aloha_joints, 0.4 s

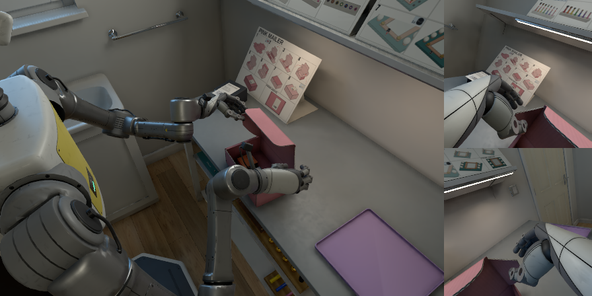R joints 17 28 -38 123 -21 -79 125, 629 -171 998, 70 46 -55, 56 -83 3, 32, tips 15 27 134, 25 75 135, 6 75 136, -11 75 131. L joints 24 30 -45 119 -19 -79 130, 652 131 997, 67 -50 -55, -61 -79 -2, 32, tips 15 -26 134, 25 -74 135, 6 -75 135, -11 -75 132. Torso joints 772. Base. Camera 212 -546 1637, 32 63 -71, 86 -51 -7
[0.413, 0.516, -0.779, 2.072, -0.323, -1.373, 2.272, 0.31, 0.015, -0.026, 0.134, 0.025, -0.074, 0.135, 0.006, -0.075, 0.135, -0.011, -0.075, 0.132, 0.292, 0.485, -0.666, 2.146, -0.371, -1.383, 2.174, 0.31, 0.015, 0.027, 0.134, 0.025, 0.075, 0.135, 0.006, 0.075, 0.136, -0.011, 0.075, 0.131, 0.772, 0.000, 0.000, 0.000]

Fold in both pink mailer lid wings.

[0.464, 0.477, -0.785, 2.007, -0.316, -1.370, 2.274, 0.18, 0.016, -0.034, 0.134, 0.025, -0.066, 0.135, 0.006, -0.066, 0.136, -0.011, -0.065, 0.132, 0.363, 0.436, -0.687, 2.071, -0.372, -1.396, 2.179, 0.17, 0.016, 0.032, 0.135, 0.025, 0.066, 0.135, 0.006, 0.064, 0.136, -0.011, 0.066, 0.131, 0.771, 0.000, 0.000, 0.000]
